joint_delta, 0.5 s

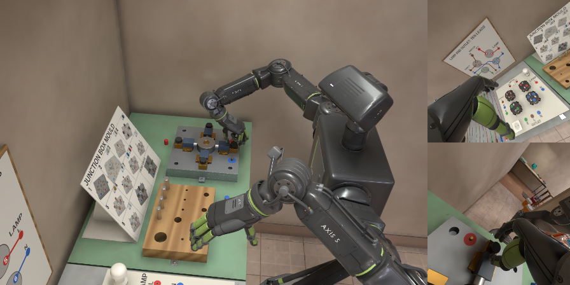R joints 94 64 -109 92 -72 107 27, 352 -398 94, 0 1 -100, -100 0 0, 35, tips 15 22 125, 24 72 125, 7 72 126, -10 40 66, -21 39 59. L joints 13 114 30 103 112 -88 24, 353 389 470, 0 0 -100, -100 0 0, 96, tips 15 12 123, 21 -106 124, 4 -106 125, -13 -107 122, -28 -104 102. Torso joints 425. Base. Camera 350 936 1173, 5 -77 -63, -100 -9 3

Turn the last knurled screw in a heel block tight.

R539504444717207516118500t500500500i500500500m500500500r500500500l500500500 L502495498506497501502500 T503 B500500500
